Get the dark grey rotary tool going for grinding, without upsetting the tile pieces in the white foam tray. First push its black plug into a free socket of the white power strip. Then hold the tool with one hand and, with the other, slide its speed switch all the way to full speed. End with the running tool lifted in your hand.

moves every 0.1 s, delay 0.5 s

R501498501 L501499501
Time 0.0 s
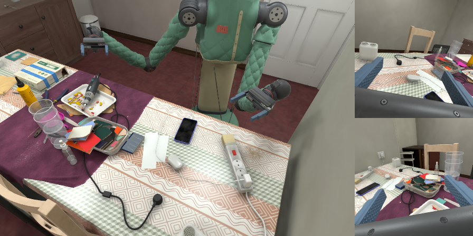C546 R391649515527507404405486473110e446732625 L564652411414507449449496586110e611741523

hold
R501498498500500501500
R500498494499501504500
R499498488499501506500
R498497483498502508500
R497496479498502510500
R497496475498502513500
R496496471497503516500
R496495466497504518500
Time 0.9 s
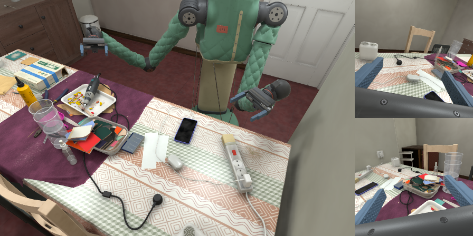C546 R390649512526508404405482474110e445732623 L564652411414508449449496586110e611741523

R497494462497504520500 L502498501
R497492459497504523500
R497492456497504527500
R498490455497505529500
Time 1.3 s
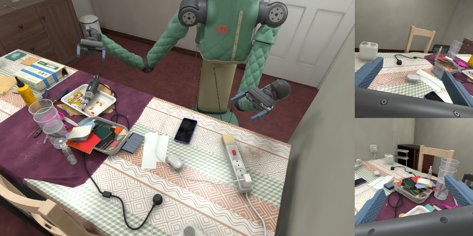C546 R389648503522509403409467477110e443730620 L564652411414508449449496586110e611741523

R500488453497505532500
R501485452497505535500
R503483451497505538500
R505482450497505540500e481483472
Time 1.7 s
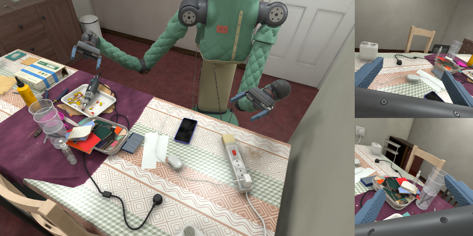C546 R387646486514510401422439483110e437728612 L564652411414508449449496586110e611741523

R507480451497505542500e482483471
R509477453497505545500e481480473
R512476455497505547500e481477475
R515474456497505550500e481476475
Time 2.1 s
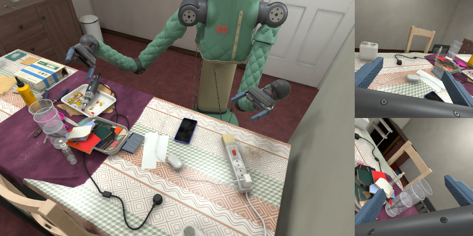C546 R386642465502509400459409491110e429722603 L564652411414508449449496586110e611741523

R519473458498505552500e480474475
R522473461498506553500e481473477 L501499501
R525474464497506554500e482472479
R528475467497505556500e482471481
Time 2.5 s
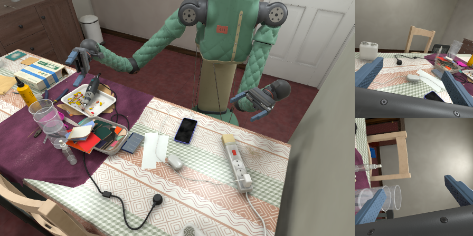C546 R389633441490502401528404496110e419712590 L564652410414508449449496586110e611741523

R530478470497505556500e482470483
R532480473496506556500e483469485
R534484477496505556500e484469487
R536488480496505557500
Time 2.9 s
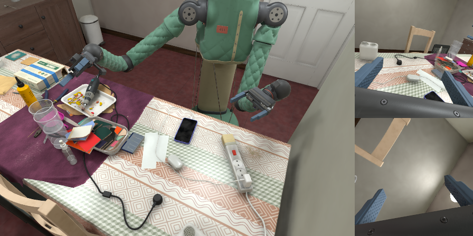C546 R398623424485488402587451493110e411700581 L564652411414508449449496586110e611741523

R535494483495505556500
R536499485495504556500
R534505488495503554500
R531510491494503554500
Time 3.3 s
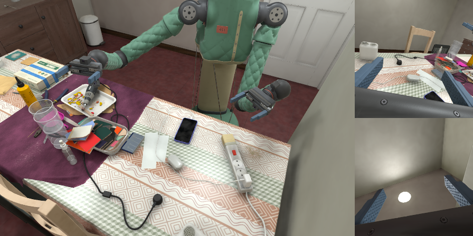C546 R409616412492475403597521486110e405691576 L564652411414508449449496586110e611741523

R528516494494502552500
R525520497494501549500
R521522499494500546500
R517526501494499545500e493478499
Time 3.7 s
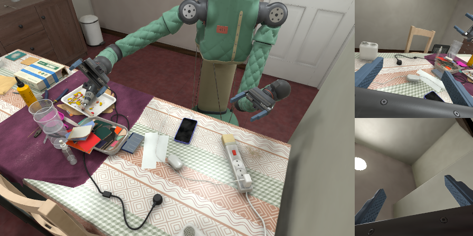C546 R425615404511469406541588476110e397674573 L564652411414508449449496586110e611741523

R513529503495498543500
R509530505495497540500
R506529506495496536500
R503530507496496534500e497486500
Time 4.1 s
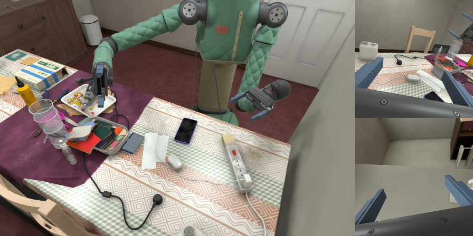C546 R435624402530475408472590467110e393664573 L564652411414508449449496586110e611741523

R501528507497496530500e497486500
R498525508497496527500e497487501
R498525508498496524500
R496520508498496521500
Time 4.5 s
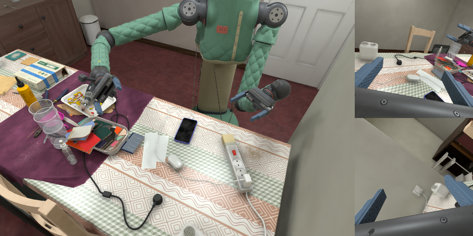C546 R439635403542489410432561460110e391656575 L564652411414508449449496586110e611741523

R496518507499496517500
R497514506499497513500
R498510505499498510500e500498497
R499506504499498507500
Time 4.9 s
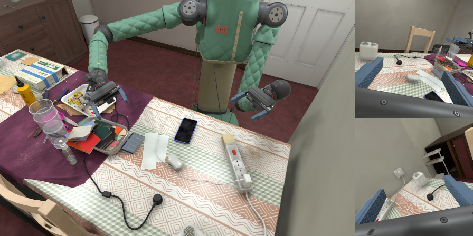C546 R438648405549504413415525453110e389649577 L564652411414508449449496586110e611741523

R500501503500499504500
hold
hold
hold
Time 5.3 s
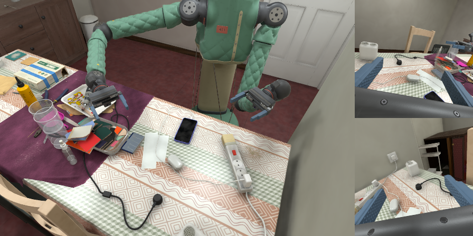C546 R436656408551514415414503448110e388646579 L564652411414508449449496586110e611741523

R501498501
hold
R502497502
R502496502
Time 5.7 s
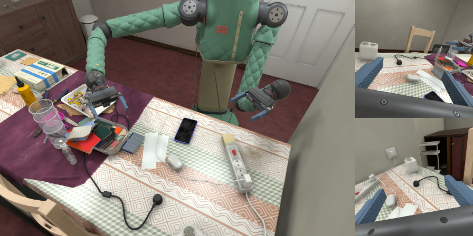C546 R436657408552516416415500448110e388644580 L564652411414508449449496586110e611741523

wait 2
R503499500500500500497
R507504493503501501500 L504505498501502497500
R513509486507503502500 L506513494502504494496
R518512479509505504494e505499468 L509519490502505491500
R521514476510505504500e507504465 L510521490503506490500
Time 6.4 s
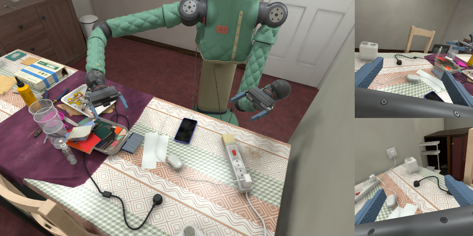C546 R436657409552516416415500448110e388644580 L564652411414508449449496586110e611741523

R523518473512506504494e510507458 L511523489503507488497
R524520470514507505500 L512527488504507487500
R526522467515508506494 L513530487504508486497
R528523465516508506500 L514531485504509485500
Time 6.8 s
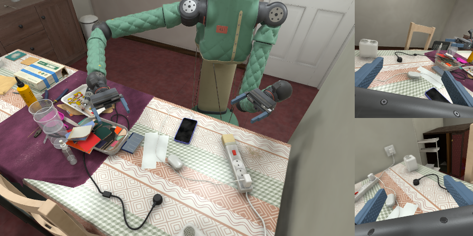C546 R439659405550521416414502449107e388643576 L565655409413512451451497587110e615740521

R528523466516508506494 L515531485504509485497
R527522468515508506500 L515530486504508485500
R528522468515508505494 L515530487504508485497
R528521468515508505500 L515529486504508485500
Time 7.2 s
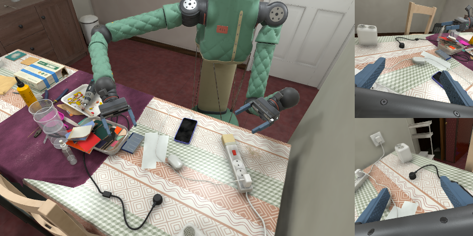C546 R448667394542538417410504457095e391643561 L569665404413529461459500591103e627739514

R528522468516507506494 L515530486504508485497
R528522468516507506500 L515528487504508486500
R528521468515508506495 L513524489503507488500
R527520471514507505500e547500445 L509516492502505491500
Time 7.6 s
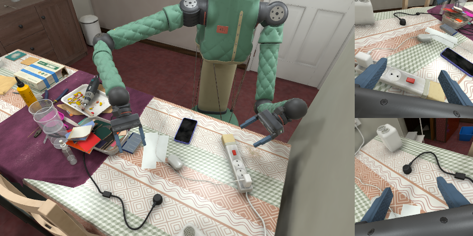C546 R460679377527561426405505470077e402647534 L575681396418552476473502596094e643733503

R522515476512506504500e544497452 L507509496501503494500
R516511483509505504500
R510506490505503503500
R505501496502501501500
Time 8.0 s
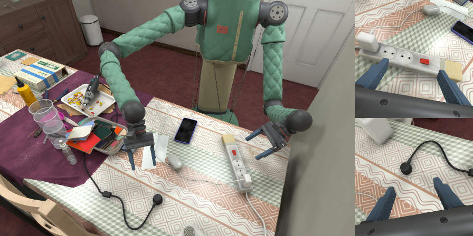C546 R472690362515579440402504481066e418647510 L581694390429569489485501599091e651726496

R502498500500500500497
hold
hold
hold
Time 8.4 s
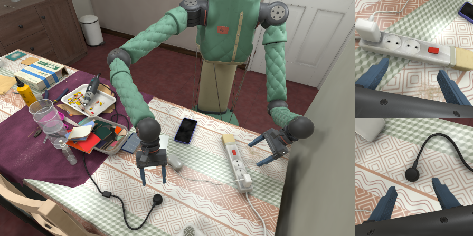C546 R480697352505588453401500489066e430646497 L583698388434574492489500599091e653725494

R501498501
hold
hold
hold
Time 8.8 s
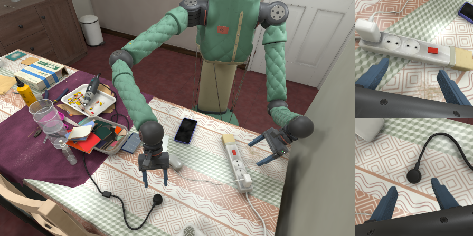C546 R481697352505588453401500490063e431646496 L583698388434574492489500599091e653725494

hold
hold
L502498501
hold
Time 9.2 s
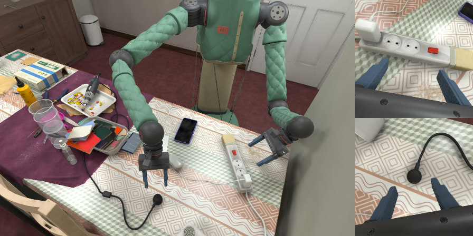C546 R481697352505588453401500490063e431646496 L583698388434574492489500599091e653725494

R501498501
L501498501
hold
R501499501500500500496 L500499501
R502507496 L498509501
R503517490500499500492 L494520501
R503526486500498500500 L491529501
R502528485500498500500 L489530500
R503525488 L486523501
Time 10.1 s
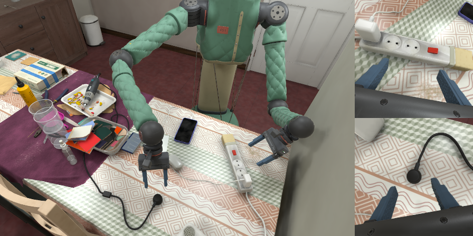C546 R481697352505588453401500490063e431646496 L583698388434574492489500599091e653725494

R502516492500500501460 L484508501
R502507496499500501460 L483499502500500500500
R501502499499500500490 L484498502
R501502501500500500490 L484499502
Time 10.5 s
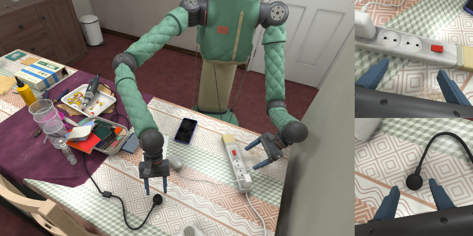C546 R481706347506588454401501488055e435649493 L580707388434574492489500599091e652727497

R501502501501500500490 L485499502
L494497502
L505494501
R501502501500500500500 L510494501
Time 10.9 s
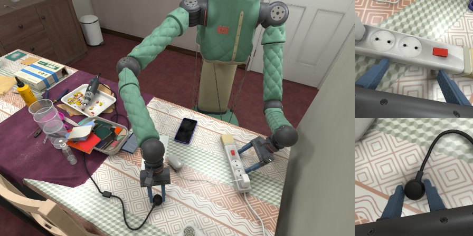C546 R482712343506588453401500487038e440652490 L573711389434574492489500599091e647729498

L509494501
L505496502
hold
hold
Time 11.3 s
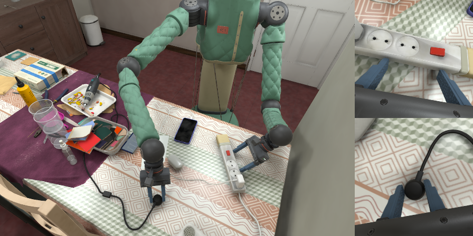C546 R482712343506588453401500487037e440652490 L570711389434574492489500599091e646729498

hold
R503490501 L505489504
R505478502 L510478508500500500496
R510464504500502500500 L515465515500500501500
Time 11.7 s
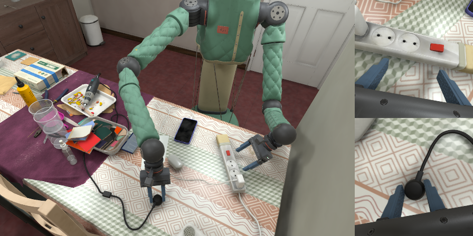C546 R482712343506588453401500487037e440652490 L572709389434574492489500599091e647729498

R515460507500505500500 L517460523500500503486e511497498
R524464510500509500500 L517460532499499506500e526500504
R531473512500513501500 L514466539499499509487e525507513
R536483513500516501500 L511472544499500512500
R537488513500517500500 L509476547498500514486
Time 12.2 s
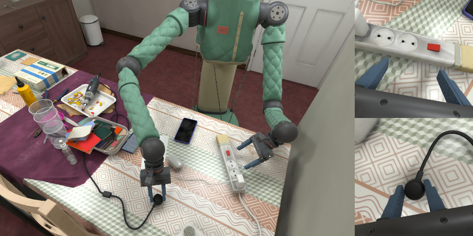C546 R483707343506588454401500487037e439649490 L574704391434574493489500599088e648728497

R537490513500517500500 L508478548498499514500
R537489513500518500500 L508478549499499514487
R537489513500517500500 L509478549499500514500
R538489514500517500500 L509477549498500514488
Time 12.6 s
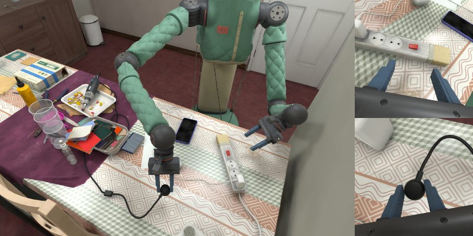C546 R491695347500588453400500499037e439645489 L580690403429569491487500599064e656730501

R536490514500517500500 L509478546498499513500
R537490514500517500500 L508480542499499512495e485516532
R537490514500517500500 L506484534499500510500
R534490513500516501500 L504489523499500507500
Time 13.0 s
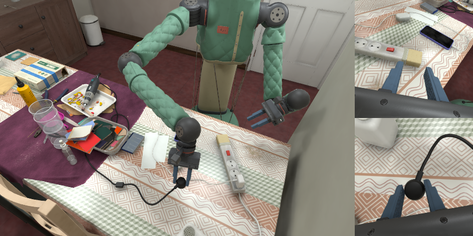C546 R506691352488588454403500525037e445643485 L583681423417554488486501599037e655739515

R527492510500512500500 L502494512500500504500
R520494507500509500500 L501498504
R509496504
hold
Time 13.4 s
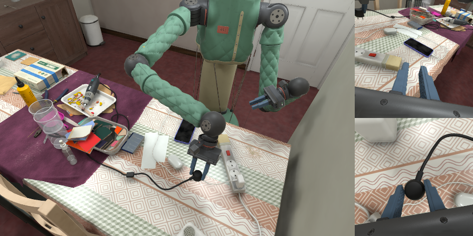C546 R524687358476588459414501551037e457642477 L587671444408535485484500599020e650748533

hold
hold
hold
R509500507500501500500
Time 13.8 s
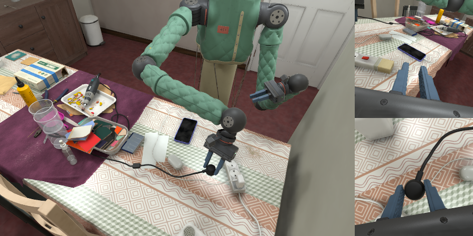C546 R534684362470588464424500565037e464642474 L588669448406531485484500599020e649749535

R517502514500503500500
R522503517500503500500
R523502518500503500500
R523503518500503500500
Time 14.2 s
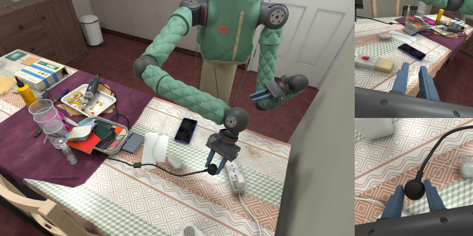C546 R534684362470588464424500565037e464642474 L588669448406531485484500599020e649749535

R523504517500503500500
R520504516500503500500e514505495
R517504514500503500500e512504496
R515504513500503500500
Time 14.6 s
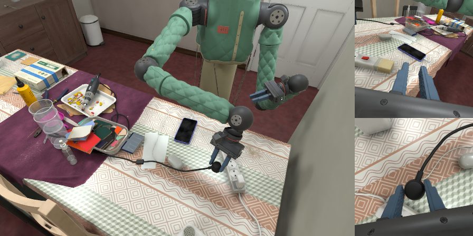C546 R540686367468588465427500568037e466643473 L588669448406531485484500599020e649749535

R514505513500502499500
R513504512500502499500
R512504511
R512504510500502500500
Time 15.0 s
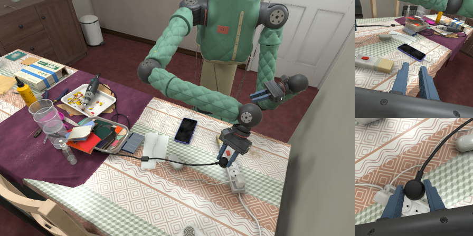C546 R547688373466588467430500572038e469645472 L588669448406531485484500599020e649749535

R512504511
R511504512500501500500
R509504513500501500500
R508505515500501499500
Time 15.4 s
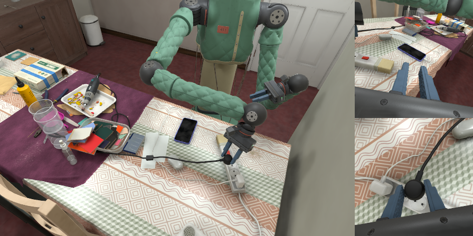C546 R553690378465588469433500575038e471647471 L588669448406531485484500599020e649749536

R507505517
R505505517
R504504515e498497500
R503502510
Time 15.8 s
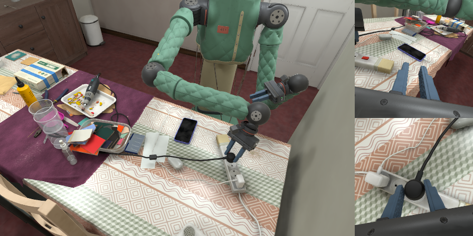C546 R557693382464588470435500576038e473648471 L588669448406531485484500599020e649749536

hold
hold
hold
R506500494
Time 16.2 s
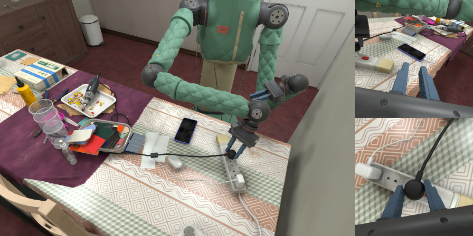C546 R559695388464588470436500577038e472651472 L588669448406531485484500599020e649749536

R510503488
R508506486
R503507488
R498506492
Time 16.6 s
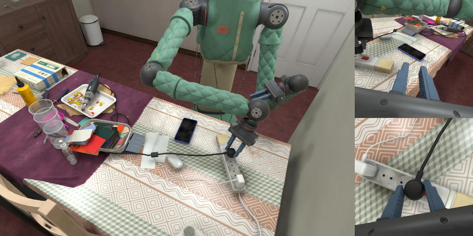C546 R559696390464588470436500577038e471649472 L588669448406531485484500599020e649749535

R496507496
R497508498
R498509499
R499510500
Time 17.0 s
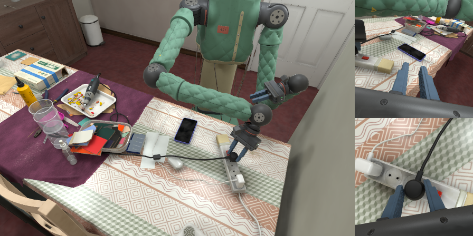C546 R561699384464588470436500577037e475650470 L588669448406531485484500599020e649749535

R499511500
R498514500500500500500
R498518499
R498518499
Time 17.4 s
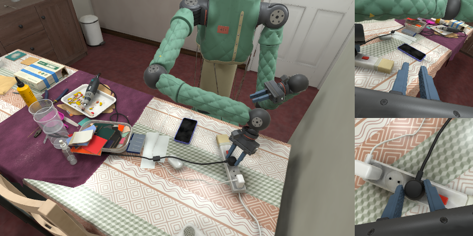C546 R560703383464588470436500577038e475652471 L588669448406531485484500599020e649749535

hold
L500499500
hold
R498511499
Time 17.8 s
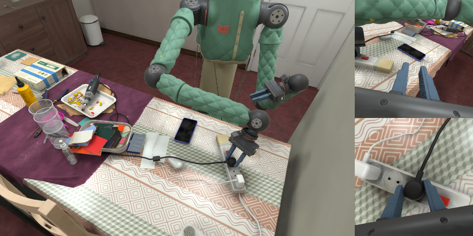C546 R560704383463588469436500577038e476652471 L588669448406531485484500599020e649749536

R498505500
R499497501
R500491501
R501485502
R501484504
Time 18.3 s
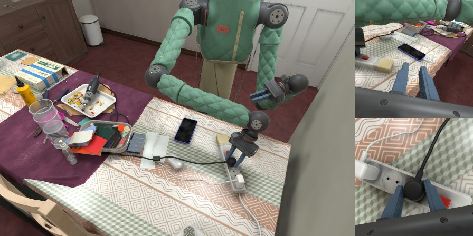C546 R560705383463588469436500577038e476653471 L588669448406531485484500599020e649749535

hold
hold
hold
R501502500
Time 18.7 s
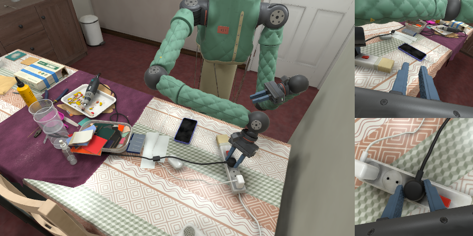C546 R560705382464588470436500577038e476653471 L588670447406531485484499599020e649749535

R501505501
R501505502
R500504502500500500515
R500502501
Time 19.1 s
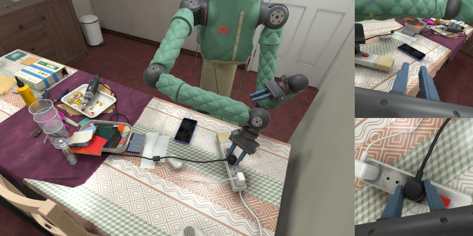C546 R560702383464588470436500577038e475651471 L588669448406531485484500599020e649749535

hold
hold
R500498501
R501489502
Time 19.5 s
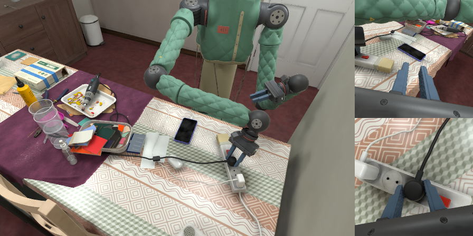C546 R560704383464588470436500577038e475652471 L588669448406531485484500599020e649749535

R502478503
R503474504
R502479504
R501488502
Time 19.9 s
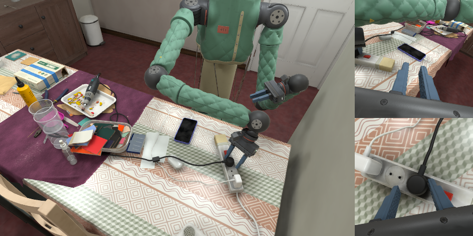C546 R560705383464588470436500577053e476653471 L588669448406531485484500599020e649749536

R500495501
hold
hold
hold
